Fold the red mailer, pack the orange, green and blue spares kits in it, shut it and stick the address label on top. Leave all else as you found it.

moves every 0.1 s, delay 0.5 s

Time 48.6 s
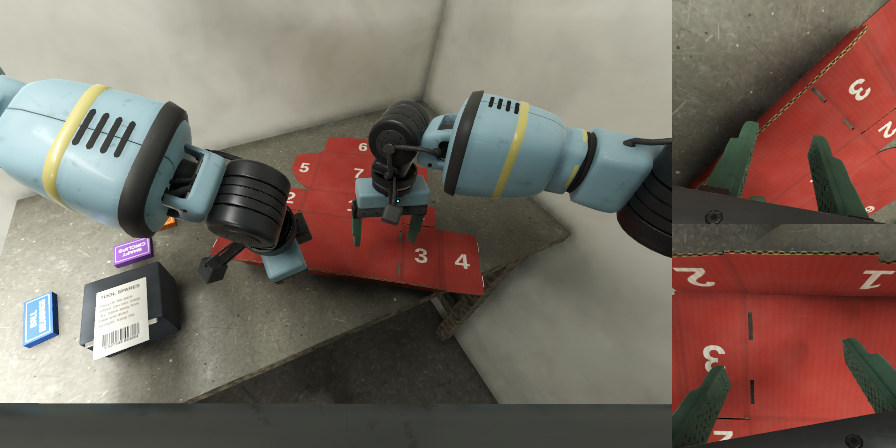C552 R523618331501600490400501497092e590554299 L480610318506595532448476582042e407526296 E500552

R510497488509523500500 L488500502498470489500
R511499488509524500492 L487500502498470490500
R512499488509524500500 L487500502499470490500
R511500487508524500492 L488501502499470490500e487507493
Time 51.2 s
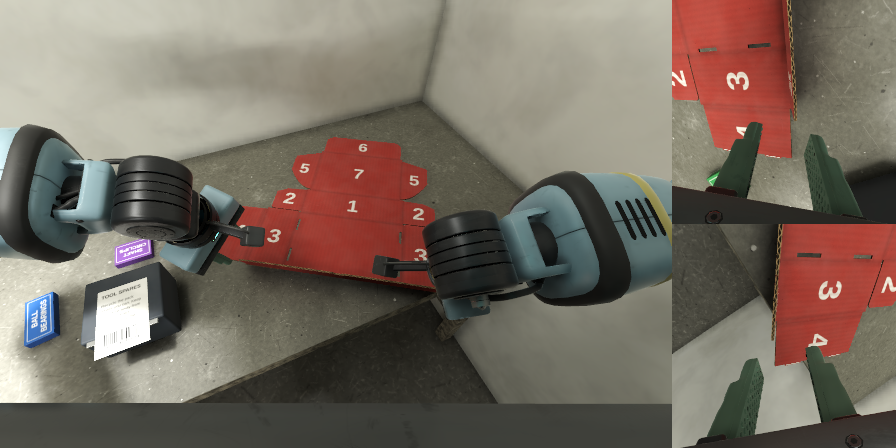C552 R544612307525590536483468593036e607555291 L455611321505594534456533416036e381542281 E500552

R501514507 L503515507
R500502508500500500497 L503503507500500500497
R499498505
R500499502500500500497 L500499502500500500497
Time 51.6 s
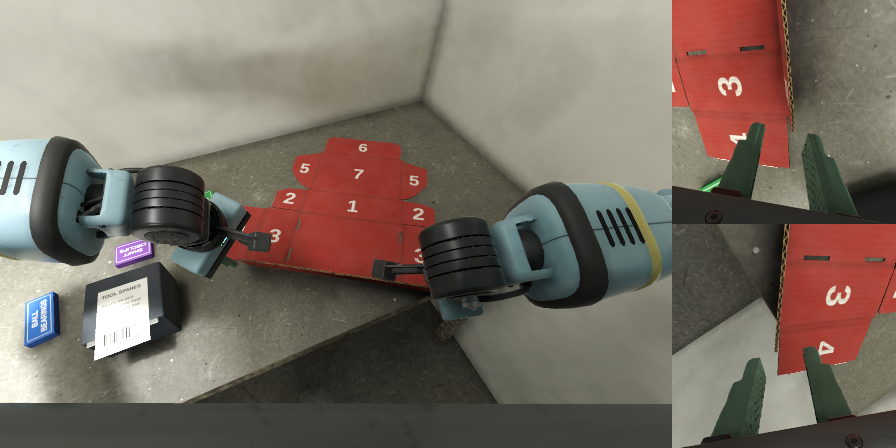C552 R544620309526590534483469594032e607559290 L456619323505595532456531416032e383547283 E500552

hold
R500500500500500500497 L500500500500500500497
hold
R500500500500500500497 L500500500500500500497
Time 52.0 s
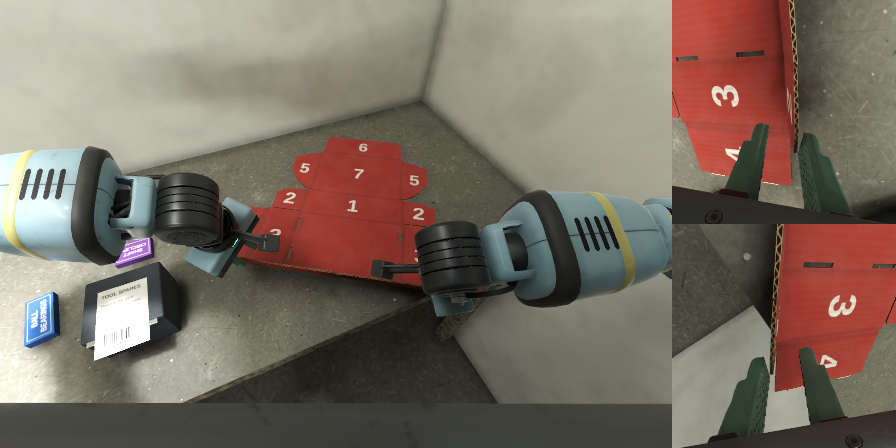C552 R545624312525591534483470594026e607560290 L458622326505595531456530415026e386549285 E500552

hold
R500500500500500500497 L500500500500500500497
hold
R500500500500500500497 L500500500500500500497
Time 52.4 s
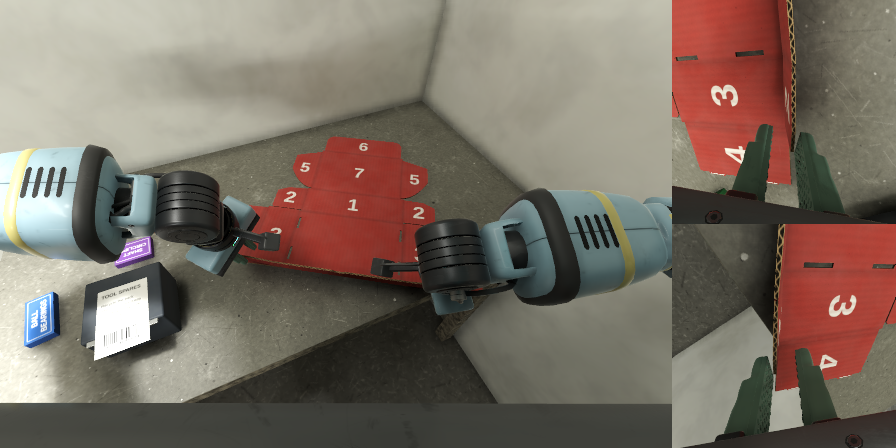C552 R545624312525591534483470594020e607560289 L458622326505595531456530415020e386549285 E500552

hold
R500500500500500500497 L500500500500500500497
hold
R500501500500500500497 L500500500500500500497
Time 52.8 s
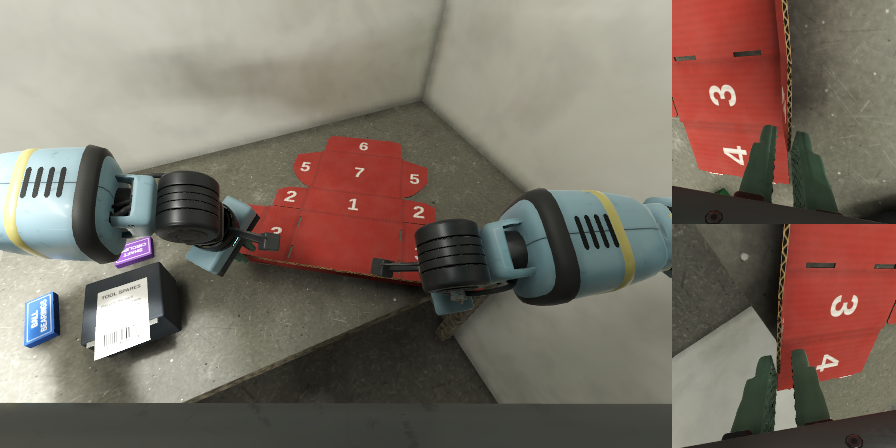C552 R545624312525591534483470594014e607560289 L458622326504595531456530415014e386548285 E500552

hold
hold
hold
R499498513498481494500 L505498508501515506500e509491507
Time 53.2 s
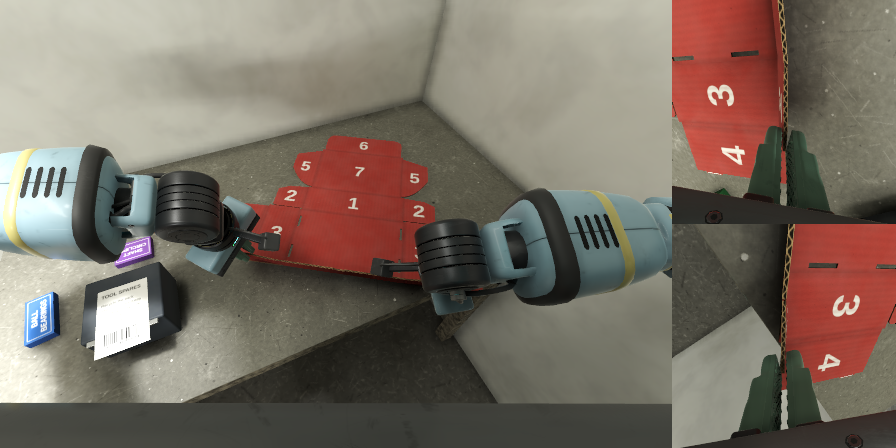C552 R545624312525591534483470594007e607560289 L458622326504595531456530415006e386548285 E500552

R497495524497465489508 L511495514501529511508e517486513
R495497522497465490500 L512497511500530511500e515489511
R494500515498472491500 L511499505500524509500e513493509
R493500511499475492500 L510500502501521508500e511494507
R493500510499476493500 L510500501500521508500e512495507
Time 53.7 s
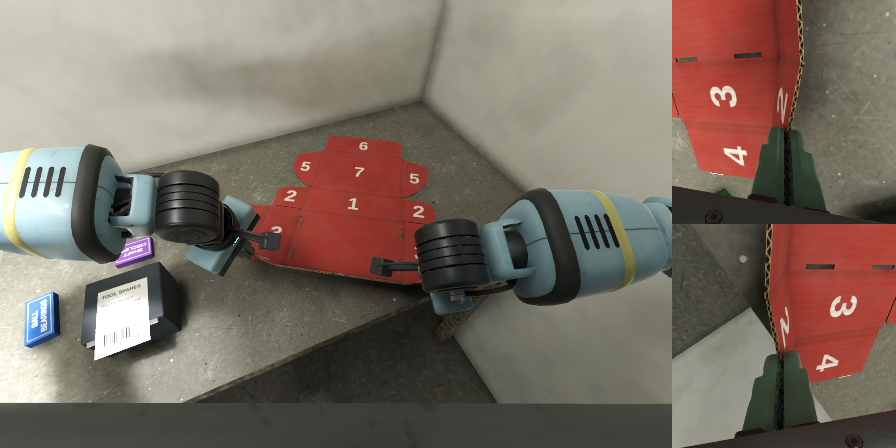C552 R544622315524590536473470591003e607558290 L459621328505595532448530420003e387547287 E500552

R491500508499476493500 L511501501500521508500e512495507
R490501507499476492500 L511502500500521507500e513495507
R490501506499475493500 L511502499500521507500
R490502506498475493500 L511503498499521508500
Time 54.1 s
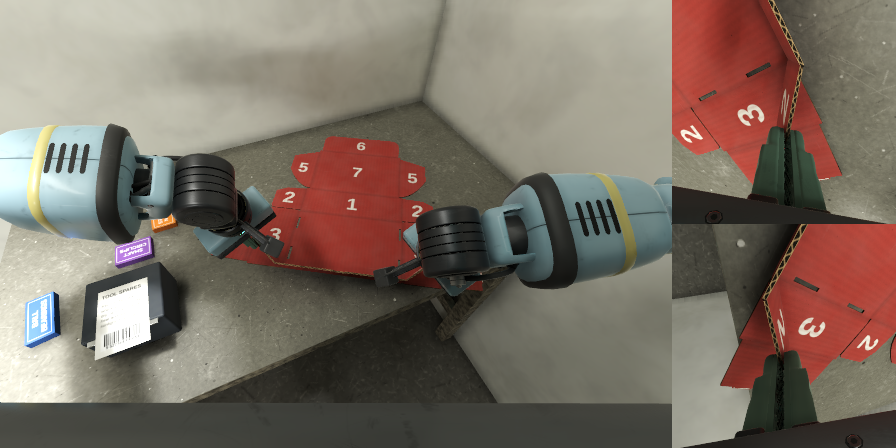C552 R542621322519588544432479570003e606552292 L463619332503595532418521446003e393543291 E500552

R490502504498476493500 L511503497499521508500
R489503503499476492500e496491503 L511503496500520508500
R489503502499476492500e496490503 L511504496500520508500
R489503501499476493500e496490502 L511504496499521508500
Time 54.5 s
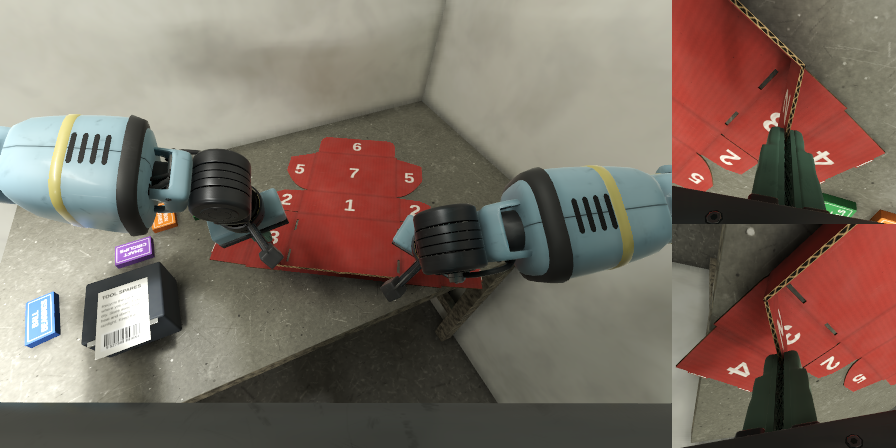C552 R538620326513586549412487546003e605549293 L467618333503595532405513470003e398540293 E500552

R489503499499475493500 L511504494499520507500
R490504498499475492500 L511504493499520507500
R490504497500476492500 L510504493500521508500
R490503497500476493500 L510504494500520508500
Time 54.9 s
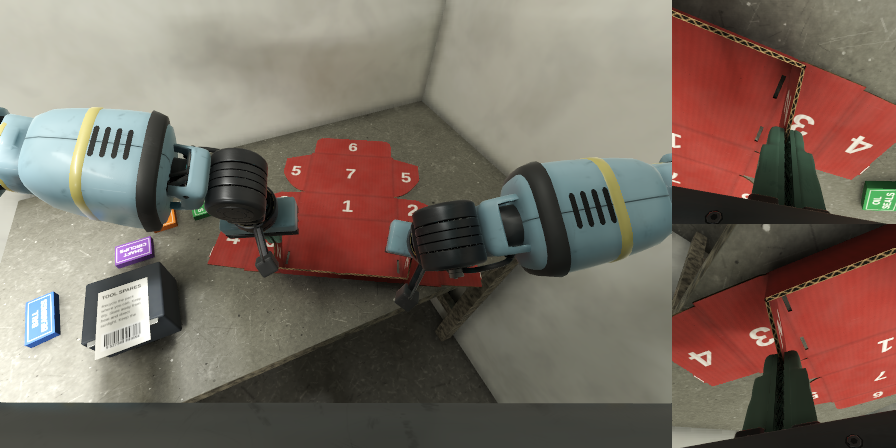C552 R533619328505586551401498512003e603545294 L472618332501595533400501500002e403538296 E500552

R491504496499476493500 L509504492500520508500e513494504
R492504495499476492500 L509505491500520508500e513494504
R492504494500476492500 L508505490499520508500e511495503
R491504492500474492500 L508505490499522508500e513497503
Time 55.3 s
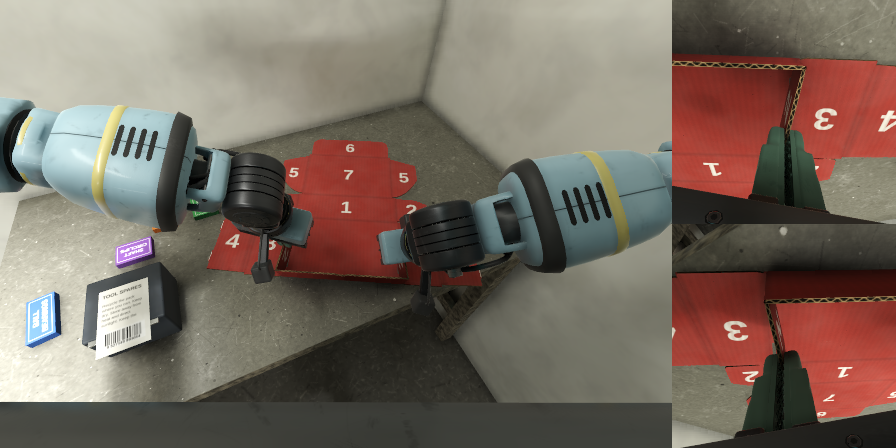C552 R527620328495586550404511472003e601541295 L478619330501595532407489534002e409536298 E500552

R490505488499467490500e491484502 L510506487500531511500e515495503
R490506484499461487500e487480503 L511507483500538513500e517493503
R493506485500465488500e487483503 L507507484500534512500
R496505488500475491500 L503505488500525509500
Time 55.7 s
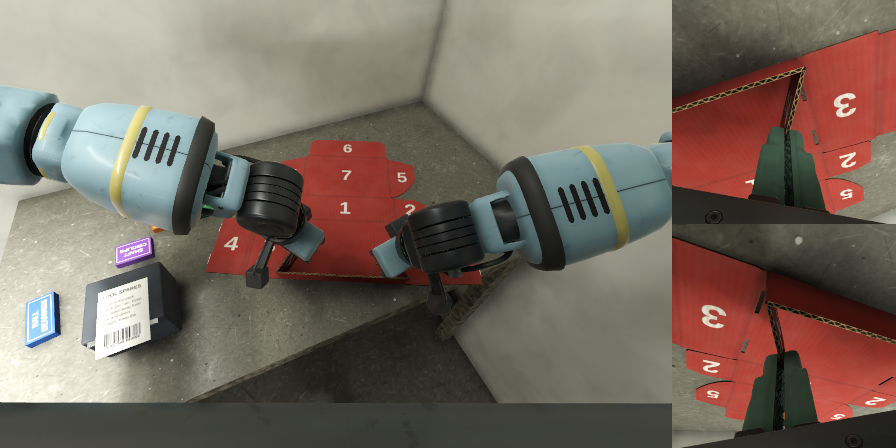C552 R523620326488587547419519445004e599537295 L482619327500595532420481557002e414534300 E500552

R499503493500486495500 L500504493499514505500
hold
hold
R506498508499518506500 L494498509500481495500
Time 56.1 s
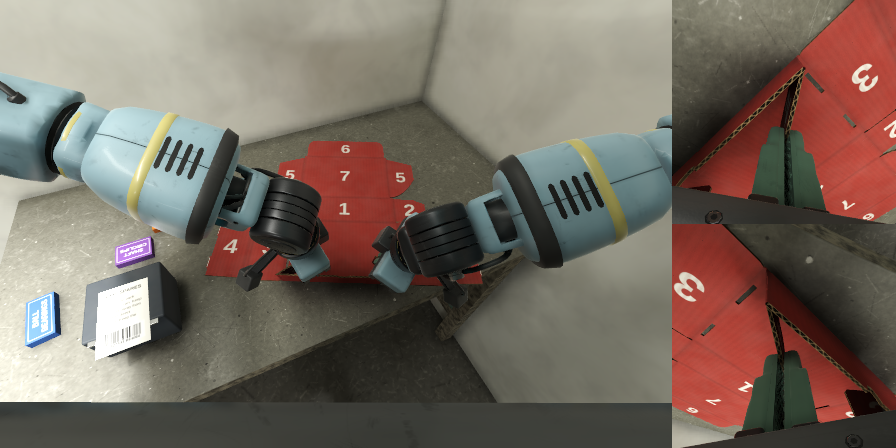C552 R519623321481590539459529414003e595531297 L486621321500595532458471586002e420531301 E500552

R510495516499536512517 L490496518500463489517e487507498
R515494518500543513500 L486495519500457486500e483508497
R516492516500543513521 L484493516500457486515e478505495
R516489511499542513500 L483489511500461487500e478503494
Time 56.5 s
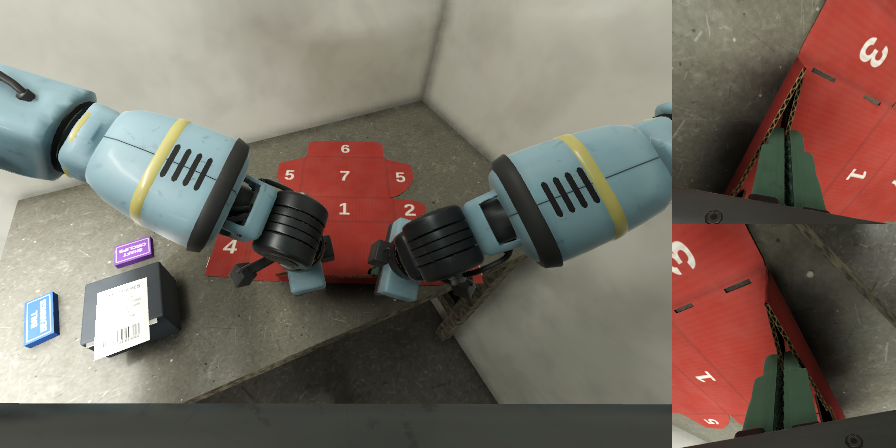C552 R518623318480591536476531408003e593529297 L487622318501595532475470592002e421530301 E500552

R516483509499538512510 L485485509500466489511e481500494
R515488507493527507500 L486489509496475493500e485500495
R512490511488516503510 L487489514492483496512
R509494515486511501500 L487493518490488498500
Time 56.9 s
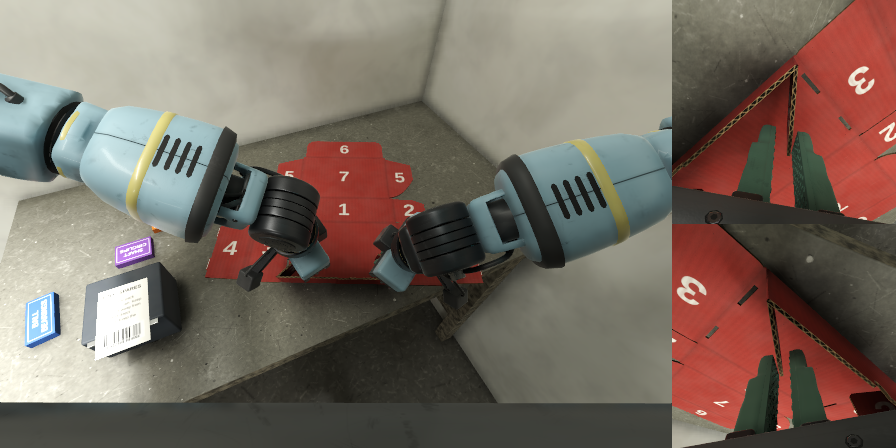C552 R522621324486588545429522433025e600536295 L483620325500595532428478566023e414533299 E500552

R509498515485509501510 L487498519489490499512
R508498515485509501500 L487498521490491499500
R508498515485510501510 L489498522490491498512
R508499516485510501500 L489502522489491498500
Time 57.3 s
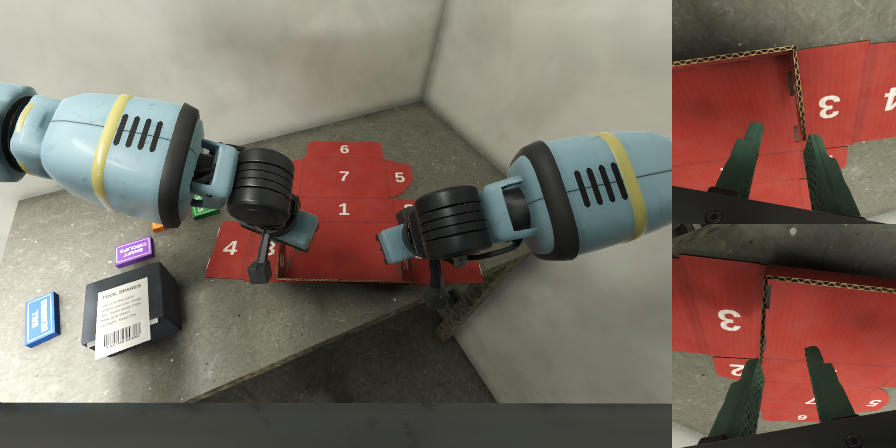C552 R529615329496590543404508475042e603536294 L476614330499596528404491527041e407533297 E500552

R509501517486509501510 L490506524490492499508
R509506520488506501500 L492512526493498499500
R509512525490502501511 L493516527496504498509
R509520530493498502500 L493521528498506497500e517517506
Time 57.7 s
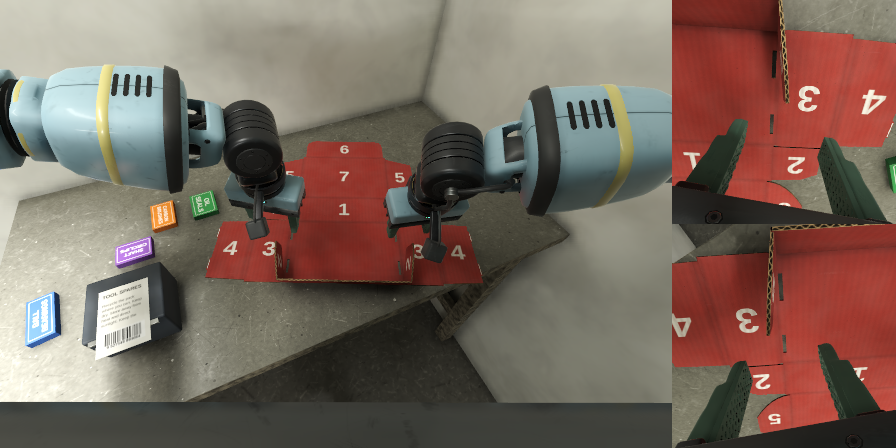C552 R533614335499598522401502489062e601536295 L471613339499599512401497513065e407536298 E500552

R508526534497495503510 L494524530498506498509
R509528535498493504500 L495524529498506498500
R509527534498493503500 L496522527498505498500
R506520523500495502500 L497515518499503499500
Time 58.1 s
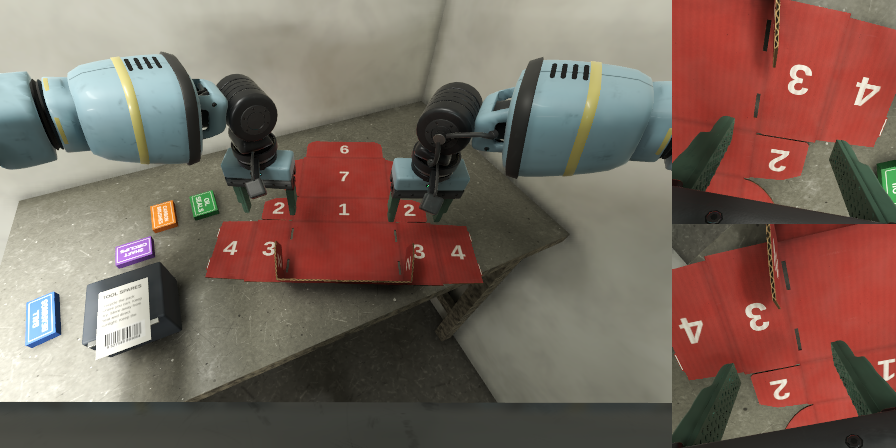C552 R537616344499600502400499500082e596540297 L467616349501600498400501507085e413543300 E500552

R502508510501498501500 L499506507
hold
hold
R502511501 L505512499
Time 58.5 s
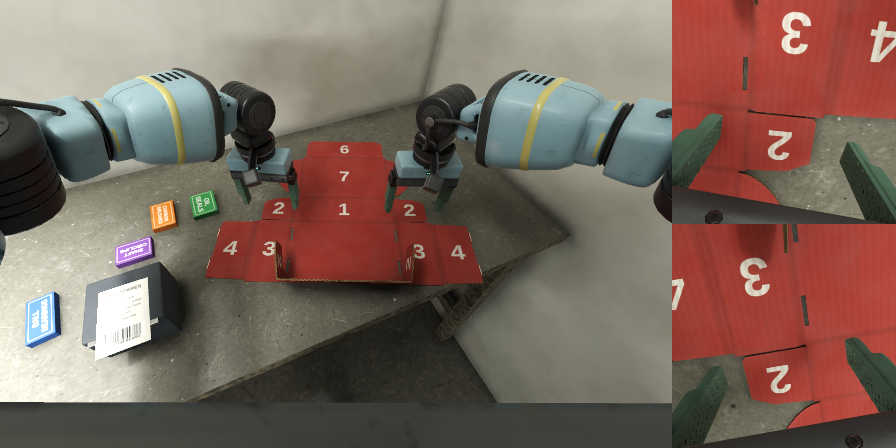C552 R541626358495600494400494492096e585551301 L464626362505600494401506515096e425553302 E500552

R503521502500499499500 L509522498501499499500
R502522501 L507522497
R500514501 L501513500500499500500
R500507500501500500500 L500507500
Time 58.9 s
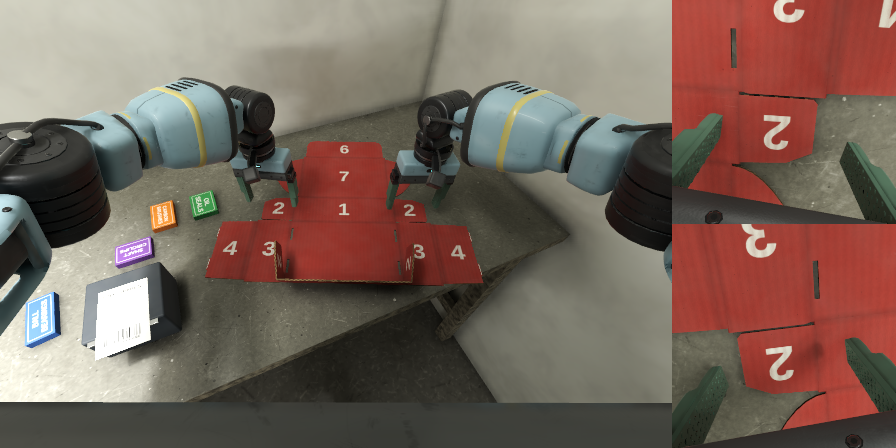C552 R541630362493600494401493489096e583553301 L464629365505600493402507517096e428554302 E500552

hold
hold
R494503500 L506504499
R489502500 L511503499
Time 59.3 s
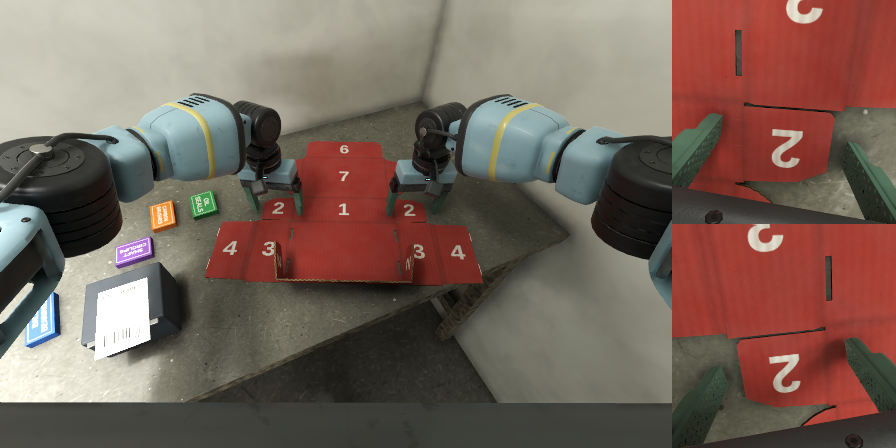C552 R542637363494600494401494488096e580558301 L466636364506600494402507516096e431559302 E500552

R487502500 L513503499
R491502501 L510502499501501497500
R494499501506500502500 L508500500507501496500
R495497500513501503500 L507498500512500495500e467486500
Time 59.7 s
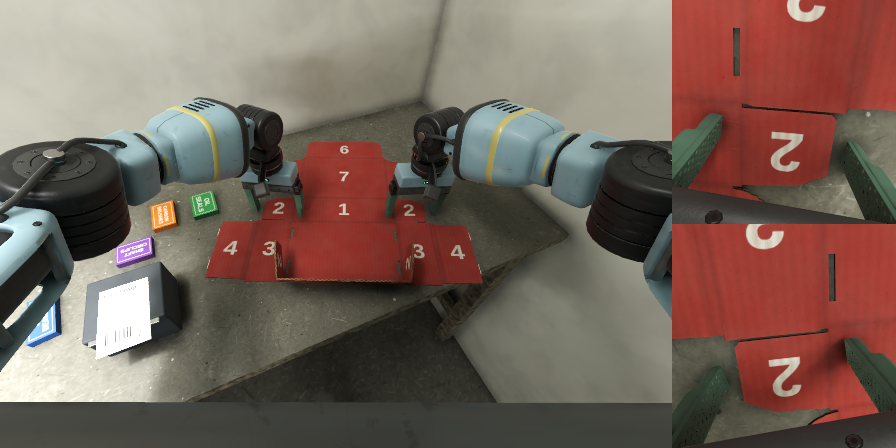C552 R542638363495600495401494488096e580558301 L466637365505600494401506516096e432560302 E500552

R495495501516503505500e533485494 L507495501515497494500
R494494501515505506500 L507494501515495493500
R493493501511507506500 L507494501511494493500
R493496501508507506500 L507496501507493494500
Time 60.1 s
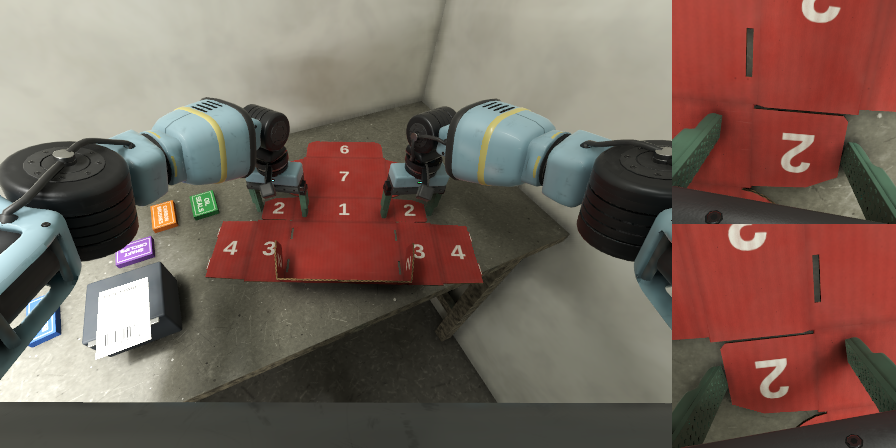C552 R540638363496600496401496489097e580558301 L468637365504600497401505515097e430559302 E500552

R494496503506506505500 L507497502506493494500
R494495503506507506500 L507495502506494494500
R493493503506508509500 L507492502505493491500
R493490502505508512500 L507490502504492488500
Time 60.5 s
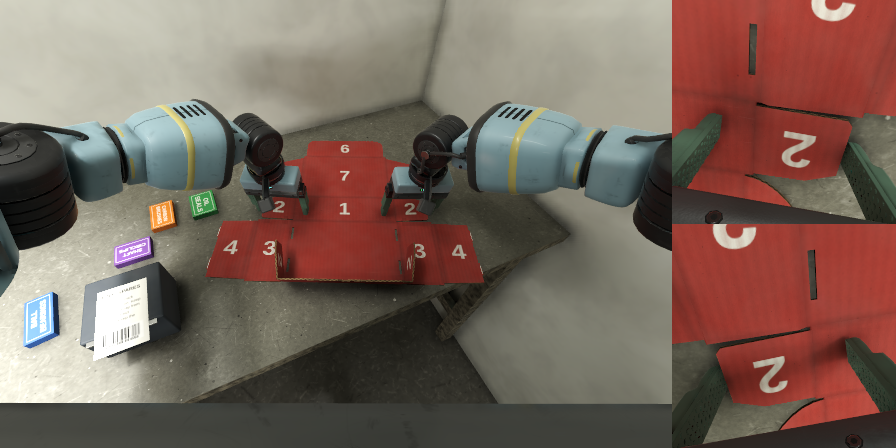C552 R540636364492598518400493494097e591552299 L469635365509598518401507510097e417553301 E500552

R492488501503505514500 L507489501502495486500
R492487500500501515500 L508488499499500485500
R490486499496497515500 L510486498495503485500
R488484499492494515493 L512485498491505485492
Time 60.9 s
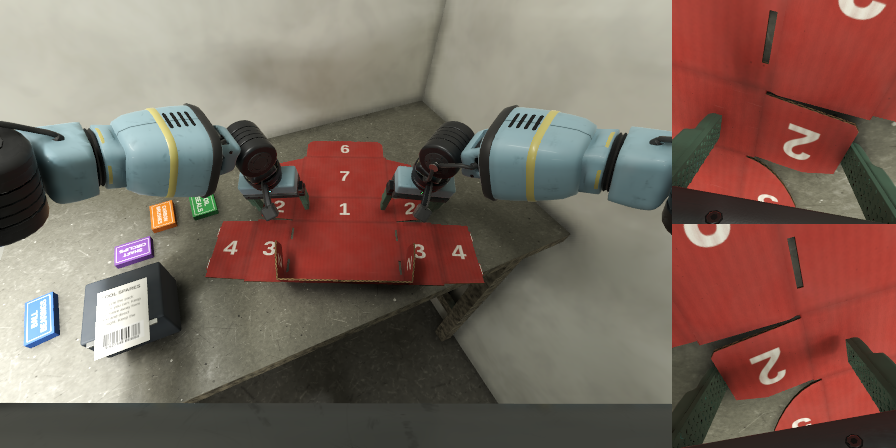C552 R539634365489595529401487505097e596551297 L469633367512595529401513499097e413551299 E500552

R485484499490492513500 L515485498489508488500
R485486499489490509485 L516486498488510492485
R484488499490490504500 L516489497489510497500
R483493498491492500487 L517493497491508500488
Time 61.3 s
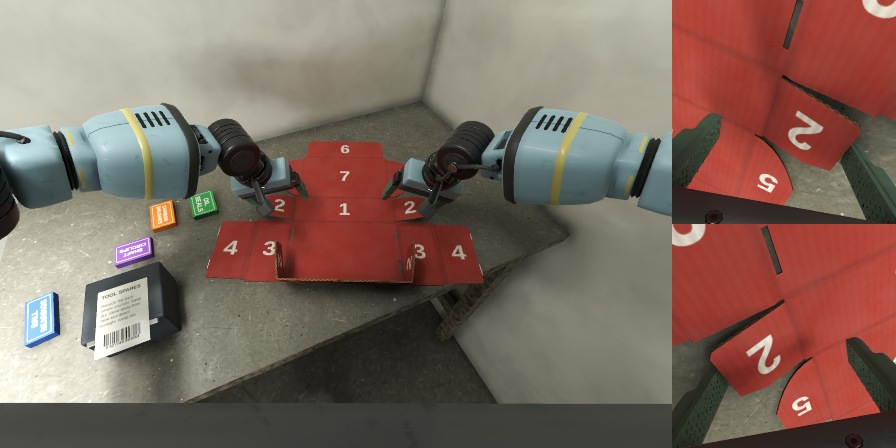C552 R539629366475592531405470511097e602552294 L469628367527591531405530494098e406552297 E500552

R482498499493494498500 L518497498493505502500e530497508
R481501500495497497492 L519502499495503504492
R481505500498499497500 L520505500498501504500
R481508501500500497497 L519508499500500502496
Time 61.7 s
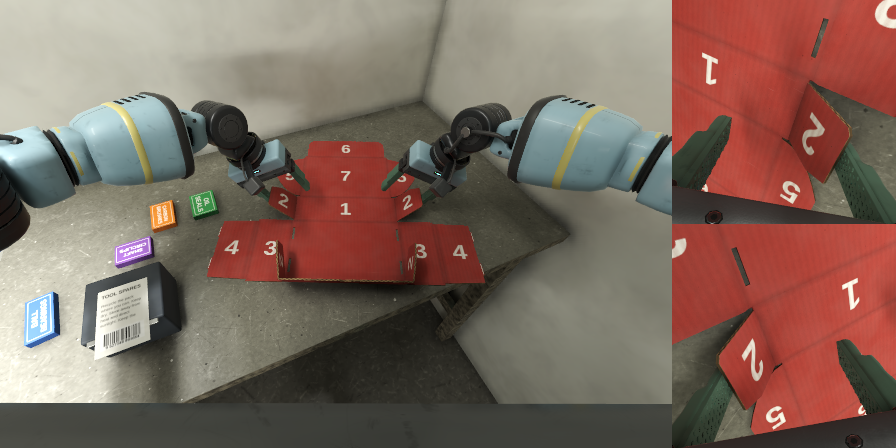C552 R534623365459590513409458505077e597554296 L475621366542590511410543499076e412555298 E500552

R482511501500500500500 L518511499500500499500
R483513501500500503500 L517513499500500497500
R487515501500500504500 L513516499500500497500
R491516500500500503500 L509516500500500497500
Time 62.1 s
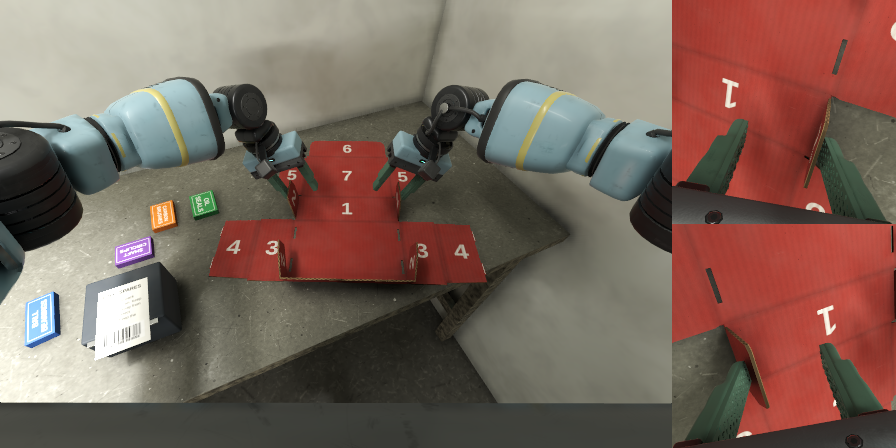C552 R525622364461592501408461502056e586555300 L483621366539592500408539502056e424555302 E500552

R494514500 L506514500
R496511500 L504511500
R498506500 L502506500
hold
